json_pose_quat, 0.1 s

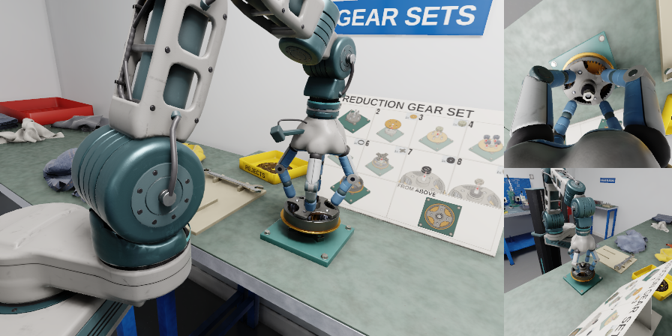R 347 -369 100, 0 0 -100, 100 -10 0, 69, tips 0 -42 157, 44 0 158, 0 46 158, -45 0 158. Base. Camera -241 -349 371, 92 17 -36, 20 -98 4
{"arm": {"position": [0.347, -0.369, 0.100], "rotation": [0.002, 0.741, 0.672, 0.000], "gripper": 0.069, "thumb": [0.000, -0.042, 0.157], "index": [0.044, 0.000, 0.158], "middle": [0.000, 0.046, 0.158], "ring": [-0.045, 0.000, 0.158]}, "base": [0.000, 0.000, 0.000]}

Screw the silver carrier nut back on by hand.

{"arm": {"position": [0.347, -0.369, 0.103], "rotation": [0.002, 0.574, 0.819, 0.000], "gripper": 0.047, "thumb": [0.000, -0.030, 0.157], "index": [0.031, 0.000, 0.158], "middle": [0.000, 0.033, 0.158], "ring": [-0.032, 0.000, 0.158]}}
